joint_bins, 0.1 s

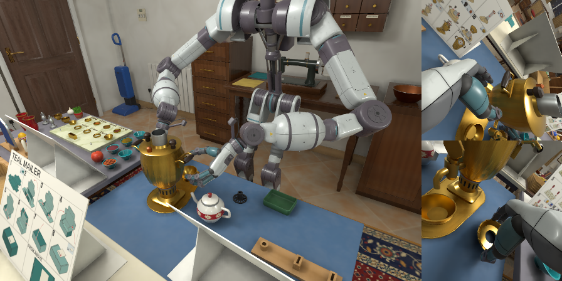R joints 44 51 -60 107 22 -54 52, 617 -221 -19, -1 0 -100, 99 15 -1, 91, tips 21 3 154, 30 114 155, 6 114 155. L joints 37 43 -48 109 25 -37 132, 680 63 124, 33 -90 -28, -73 -43 54, 78, tips 21 -9 153, 30 -107 154, 6 -107 154. Torso joints 530. Base. Camera 1222 633 662, -66 -57 -49, -64 77 -4

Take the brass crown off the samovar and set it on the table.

128 128 128 128 128 128 128 200 128 126 128 128 128 128 128 129 128 128 128 128 128 128 128 128 168 128 128 128 128 128 128 128 128 128 128 128 128 128
